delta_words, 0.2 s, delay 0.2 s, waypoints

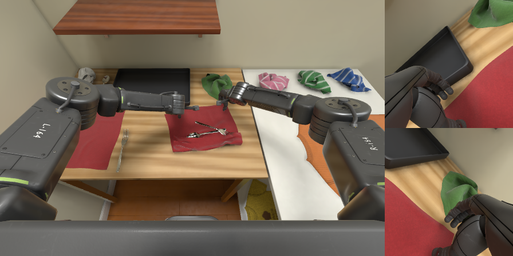R 146 612 526, -2 100 3, -17 -3 98, 42, tips 12 12 105, 18 67 105, 3 67 105, -11 67 102, -23 69 92. L -65 612 481, 0 100 3, 17 3 -98, 42, tips 13 -12 104, 18 -67 105, 3 -67 105, -10 -67 102, -23 -69 92. Base. Head 0 57. Camera 1502, 0 84 54, 100 0 0

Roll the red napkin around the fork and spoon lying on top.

R left 1 down 23 away 2 tipright 1 close 1t500501500i500500500m500499500r500500500l500500500 L right 1 down 23 away 2 tipaway 0 open 1t500500500i500501500m500500500r500500500l500500500 B500500500
